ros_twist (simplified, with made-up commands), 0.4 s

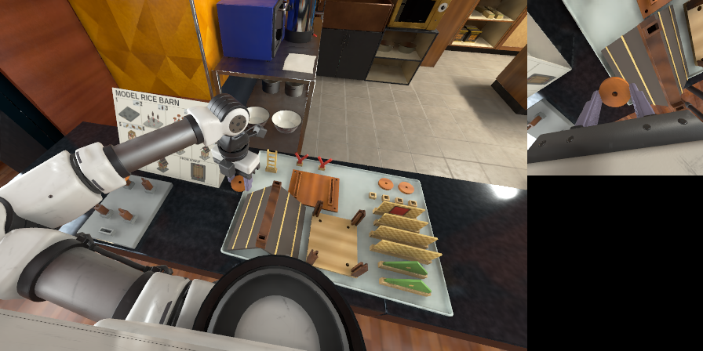R 573 125 181, 1 -1 -100, -40 -92 0, 47. Base. Head 8 52. Camera 244 11 648, 61 9 -79, 14 -99 0

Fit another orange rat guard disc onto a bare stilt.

twist: {linear: {x: -0.042, y: 0.233, z: -0.009}, angular: {x: 0.00, y: 0.02, z: 0.17}}
gripper: {position: 0.045}
cmd_vel: {linear: {x: 0.000, y: 0.000}, angular: {z: 0.000}}
head: {pan: 0.00, tilt: 0.00}
